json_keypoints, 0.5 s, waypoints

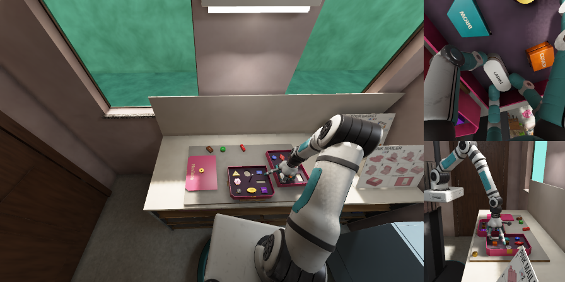R 543 -172 55, 0 0 -100, -91 -42 0, 45, tips 0 -29 147, 103 -33 136, 18 25 147, -19 25 147, -104 -34 136. Base. Camera 20 201 921, 64 13 -76, 20 -98 0
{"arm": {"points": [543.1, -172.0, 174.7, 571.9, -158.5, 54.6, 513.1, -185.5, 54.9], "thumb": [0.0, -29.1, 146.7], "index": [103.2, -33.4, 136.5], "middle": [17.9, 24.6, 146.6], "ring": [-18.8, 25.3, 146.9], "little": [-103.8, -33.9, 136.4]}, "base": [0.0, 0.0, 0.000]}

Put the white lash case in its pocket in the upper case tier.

{"arm": {"points": [543.7, -172.0, 172.8, 572.8, -158.4, 52.7, 513.8, -185.5, 52.9], "thumb": [0.0, -30.1, 146.6], "index": [103.2, -33.3, 136.4], "middle": [17.9, 25.6, 146.5], "ring": [-18.8, 26.3, 146.9], "little": [-103.7, -33.9, 136.5]}, "base": [0.0, -0.2, 0.000]}
